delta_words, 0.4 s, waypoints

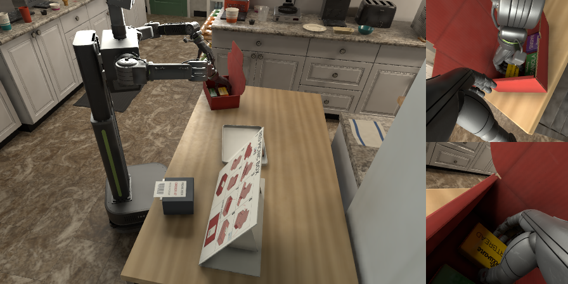R 82 859 1542, 9 100 2, 97 -9 21, 49, tips 12 8 104, 18 71 106, 3 69 106, -11 71 102, -23 67 92. L -34 735 1672, 0 100 1, -81 0 59, 81, tips 12 11 103, 18 -89 104, 4 -89 105, -11 -90 102, -23 -88 86. Base. Camera 1757, 2 63 77, 100 -3 0

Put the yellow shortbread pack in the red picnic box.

R right 1 down 1 near 1 tipaway 0 open 10t500493500i500500500m500504499r500501500l500500500 L right 0 tipaway 0t500500500i500500500r501501500l500500500 B500500500
